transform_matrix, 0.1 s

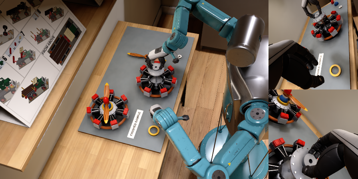R 505 -143 179, 0 -1 -100, 99 -16 0, 30, tips 15 24 125, 21 69 125, 4 70 126. L 496 201 214, 0 0 -100, -41 91 0, 28, tips 15 -26 125, 21 -69 126, 4 -69 126. Base. Camera 491 908 1427, 8 -59 -81, -100 -3 -7
right matrix: 0.163 0.987 0.000 0.505 0.987 -0.163 -0.014 -0.143 -0.014 0.003 -1.000 0.179; gripper: 0.030; thumb: 0.015 0.024 0.125; index: 0.021 0.069 0.125; middle: 0.004 0.070 0.126
left matrix: -0.910 -0.414 -0.002 0.496 -0.414 0.910 0.000 0.201 0.002 0.001 -1.000 0.214; gripper: 0.028; thumb: 0.015 -0.026 0.125; index: 0.021 -0.069 0.126; middle: 0.004 -0.069 0.126
base: 0.000 0.000 0.000

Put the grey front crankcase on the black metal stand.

right matrix: 0.163 0.987 0.001 0.505 0.987 -0.163 -0.013 -0.142 -0.013 0.003 -1.000 0.174; gripper: 0.015; thumb: 0.015 0.038 0.122; index: 0.021 0.062 0.123; middle: 0.005 0.063 0.124
left thumb: 0.014 -0.025 0.124
